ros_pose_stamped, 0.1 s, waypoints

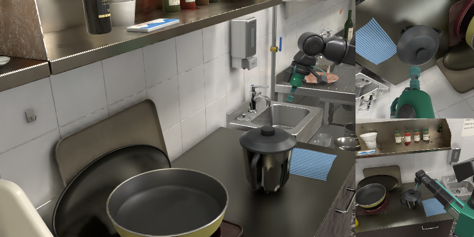R 159 659 316, 5 30 -95, -57 79 22, 40. Camera -1008 1220 762, 92 -15 -36, -18 -98 -6
pose: {position: {x: 0.1592, y: 0.6593, z: 0.3159}, orientation: {x: -0.289, y: 0.944, z: 0.139, w: 0.071}}
gripper: {position: 0.0400}

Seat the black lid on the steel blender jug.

finished: true
